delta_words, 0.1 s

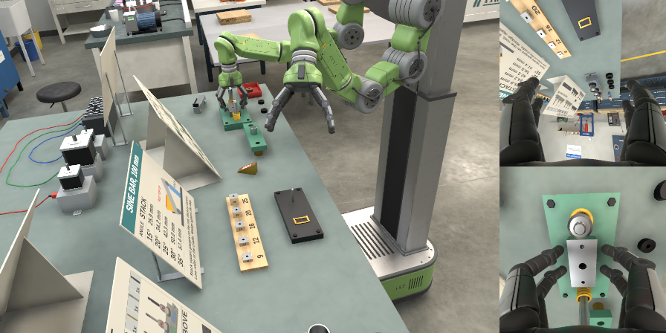R -126 682 1550, 0 100 0, 99 0 17, 55, tips 19 -35 146, 18 36 146, -18 36 146, -18 -35 146. L 83 452 875, -14 77 -63, 98 0 -21, 126, tips 18 74 147, 18 -74 147, -18 -74 147, -18 74 147. Base. Camera 737, -5 54 84, 100 8 0

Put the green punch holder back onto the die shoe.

R right 2 up 14 near 4 open 1t500500500i500500500m500500500r500499500 L right 0 B500500500
